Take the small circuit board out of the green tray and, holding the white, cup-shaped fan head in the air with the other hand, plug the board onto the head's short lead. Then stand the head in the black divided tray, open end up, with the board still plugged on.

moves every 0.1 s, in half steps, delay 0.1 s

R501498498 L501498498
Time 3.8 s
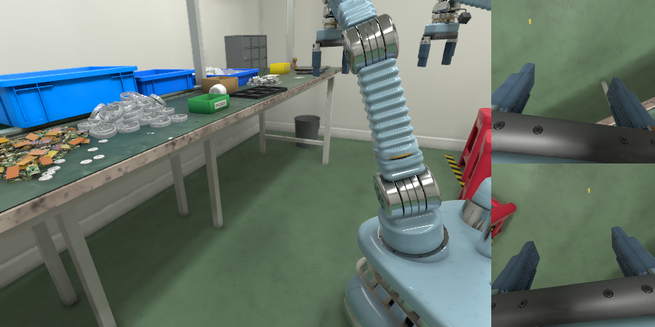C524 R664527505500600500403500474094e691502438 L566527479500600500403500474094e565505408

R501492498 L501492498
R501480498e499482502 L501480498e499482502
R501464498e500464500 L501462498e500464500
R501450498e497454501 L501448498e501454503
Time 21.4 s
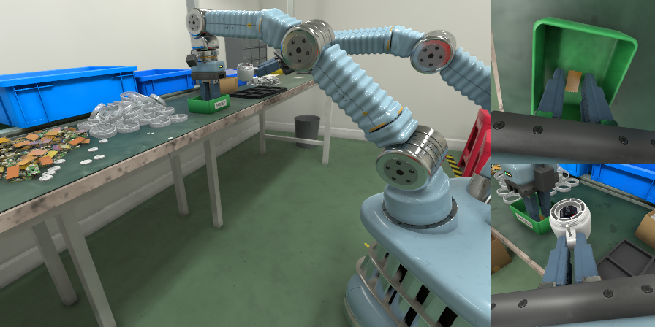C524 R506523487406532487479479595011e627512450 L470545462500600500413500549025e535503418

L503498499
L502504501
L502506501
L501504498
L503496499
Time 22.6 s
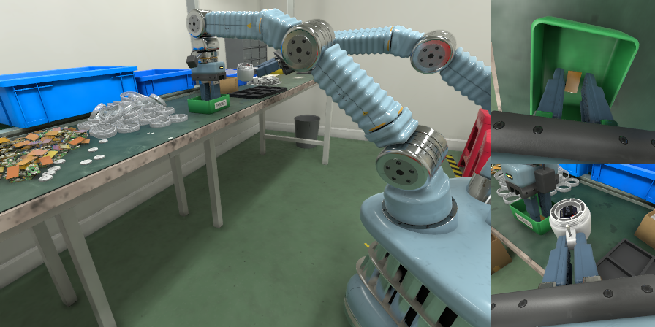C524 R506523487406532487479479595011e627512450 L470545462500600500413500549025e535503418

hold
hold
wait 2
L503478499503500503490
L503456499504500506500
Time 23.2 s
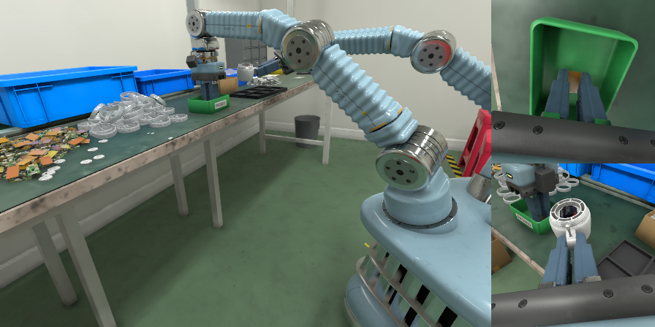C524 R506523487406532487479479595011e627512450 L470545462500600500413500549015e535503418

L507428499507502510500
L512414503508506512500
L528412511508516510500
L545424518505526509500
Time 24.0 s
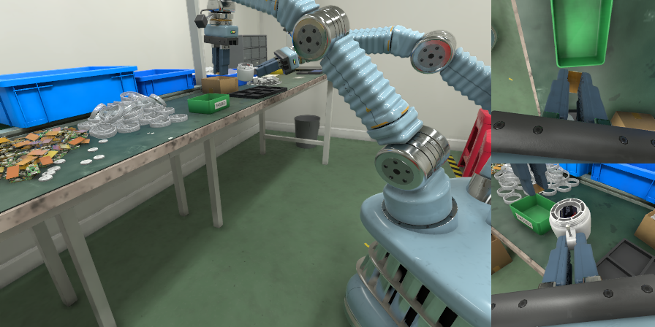C524 R506523487406532487479479595011e627512450 L480520467490599509428486568016e542497416

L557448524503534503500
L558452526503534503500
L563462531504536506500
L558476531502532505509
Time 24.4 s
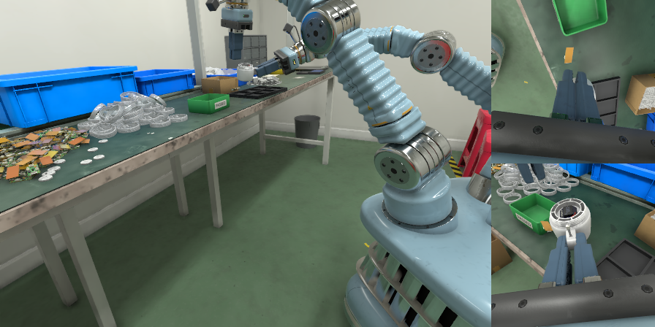C524 R506523487406532487479479595011e627512450 L492510472489598514447483583000e547494416

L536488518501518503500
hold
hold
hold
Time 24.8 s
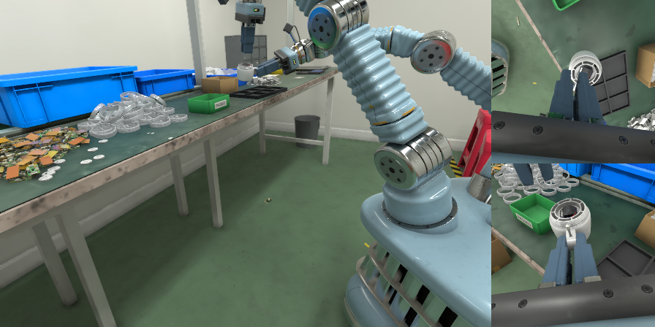C524 R506523487406532487479479595011e627512450 L499507477489598516461481590009e550491415

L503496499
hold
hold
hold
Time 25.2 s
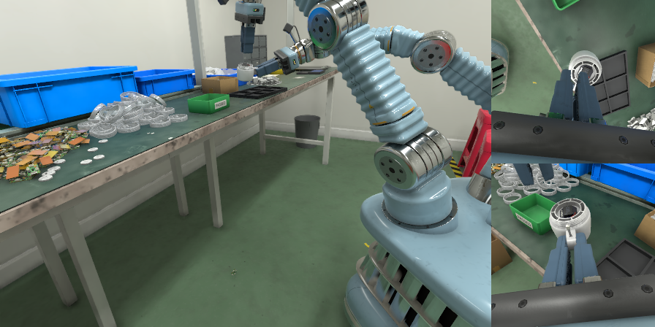C524 R506523487406532487479479595011e627512450 L499507477489598516461481590009e550492415

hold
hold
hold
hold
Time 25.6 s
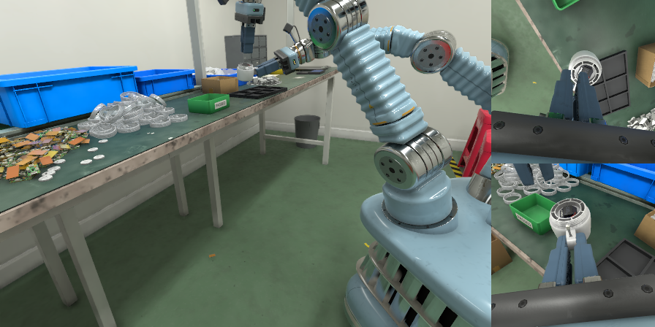C524 R506523487406532487479479595011e627512450 L499507477489598516461481590009e550492415

L489506495500496500539
L473518492500490500500
L450534489497482501500
L436544486497476501500
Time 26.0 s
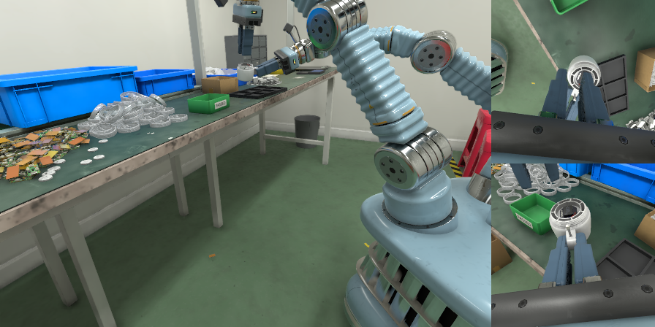C524 R506523487406532487479479595011e627512450 L496509476489598516458481589026e549492415

L430550486498474499500
L432548485498474499500
L445538486497478501500
L461524489499484502500
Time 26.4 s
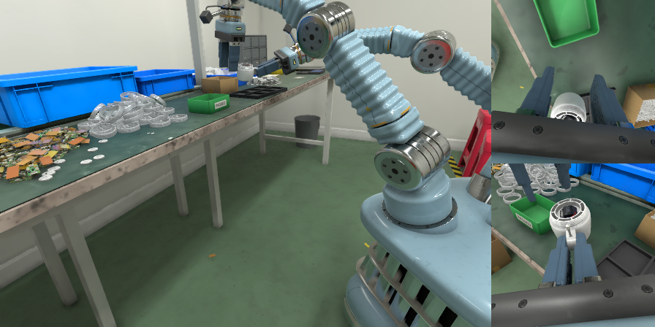C524 R506523487406532487479479595011e627512450 L482519473487598512443483580048e544496418

L481510494
L495502498
L503496499500500500500
hold
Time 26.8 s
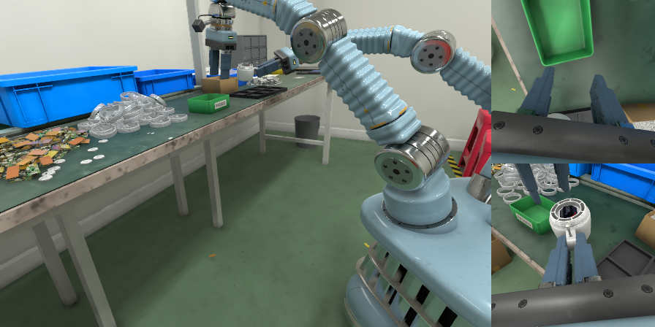C524 R506523487406532487479479595011e627512450 L477523472486598510437483576048e541499419

hold
L519494491497498501500
L538494484495494502500
L564490474492488503500
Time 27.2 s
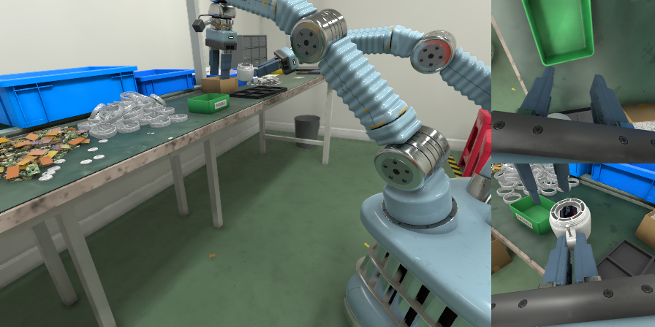C524 R506523487406532487479479595011e627512450 L478523471486599509437484576048e542498418

L580490468488484503500
L590488462486484502500
L594490461486484502500
L594490461486484502500
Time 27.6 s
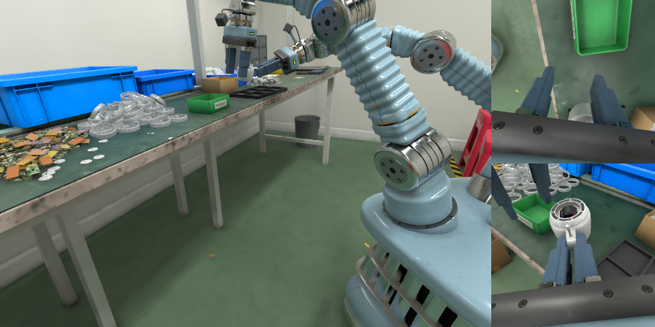C524 R506523487406532487479479595011e627512450 L493522466483599501430488570048e551488407

L589490463488484503500
L571492469488486501500
L552492477491490500500
L529494489
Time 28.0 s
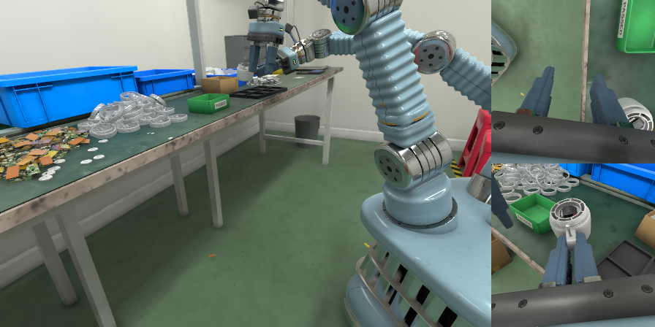C524 R506523487406532487479479595011e627512450 L510521459481598490423491563048e557484396

L512496497498498499500
L503496499
hold
L499496497
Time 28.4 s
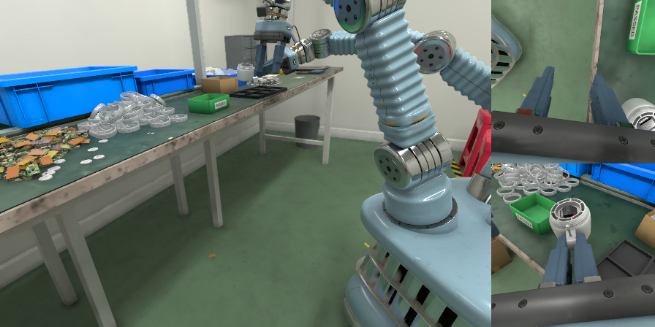C524 R506523487406532487479479595011e627512450 L513521457482598488421493561048e558484395

L483500494499498502500
L459502488
L432506480499496502500
L410508475497494503500
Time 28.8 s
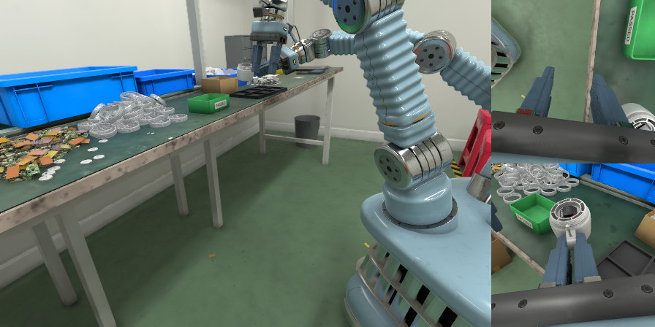C524 R506523487406532487479479595011e627512450 L509521456481597487421493561048e557484396

L400510474496492505500
L394510472498492505500
L395510470498492505500
L400508473498494505500
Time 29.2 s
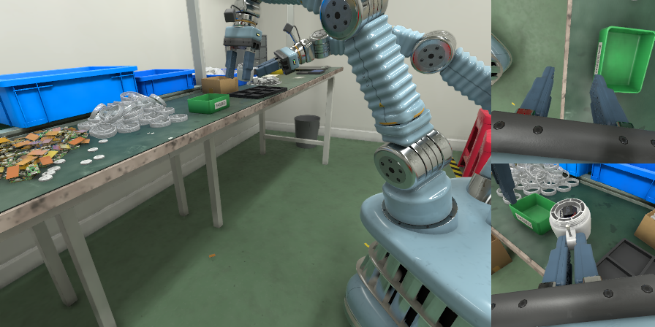C524 R506523487406532487479479595011e627512450 L489524451480597484418493557048e552487403

L420508479498496505500
L442504483498496504500
L469500490
hold
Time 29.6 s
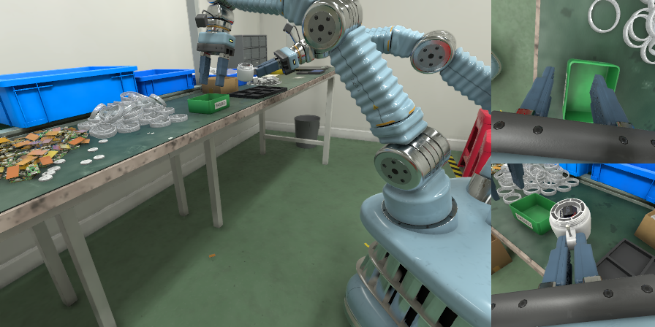C524 R506523487406532487479479595011e627512450 L472526446479596481416492554048e545493410

hold
hold
L523498493500500504500
L547502488500500509500
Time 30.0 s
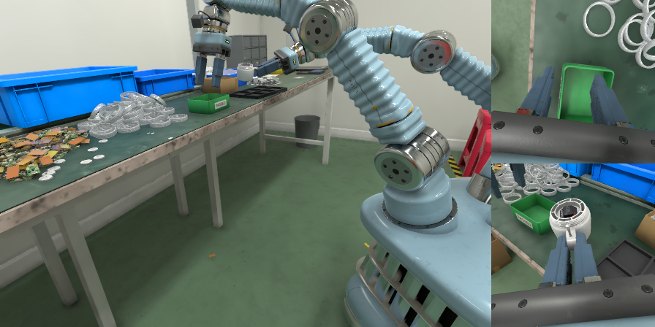C524 R506523487406532487479479595011e627512450 L470526446479596481416492553048e544494411

L575502479501500513500
L592506476499500517500
L604510470501500518500
L607510472501502518500
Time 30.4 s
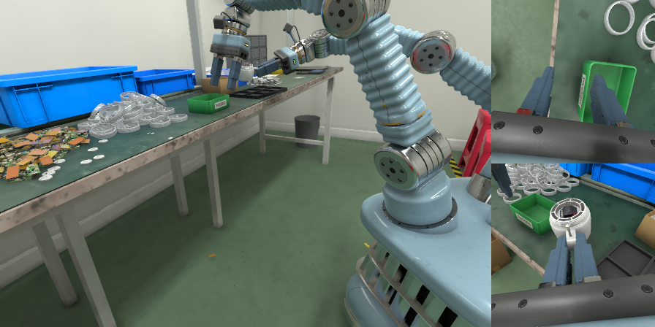C524 R506523487406532487479479595011e627512450 L483528443470593481417484553048e554485395

L607510472501500518500
L608510470499500517500
L608510470499500517500
L601510471499500517500
